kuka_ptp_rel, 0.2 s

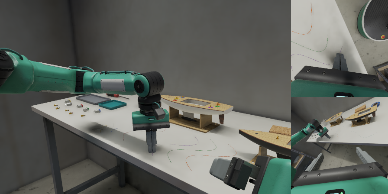R joints 44 21 -21 97 -88 87 -15, 608 -66 975, -2 90 -43, 89 -18 -42, 110. L joints 46 69 -50 119 76 -95 141, 475 374 812, 1 0 -100, -99 -11 0, 1. Torso joints 536. Camera 477 -300 1153, -2 97 -25, 100 1 -4

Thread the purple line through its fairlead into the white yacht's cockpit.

L: GRIP(5.1)
